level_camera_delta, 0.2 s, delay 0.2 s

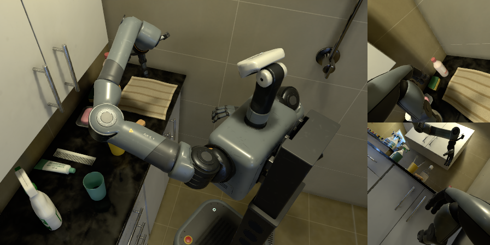R 232 1132 985, -67 74 -5, -74 -67 -6, 49, tips 17 14 123, 27 79 125, 6 80 125, -16 80 121. L -158 748 931, 0 100 0, 75 0 -66, 96, tips 17 13 122, 29 -106 123, 6 -107 125, -18 -107 121. Base. Camera 1893, 4 76 65, 100 -5 0

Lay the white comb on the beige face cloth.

R500500500500500500501t500500500i500500500r500500500 L500500501 B500500591
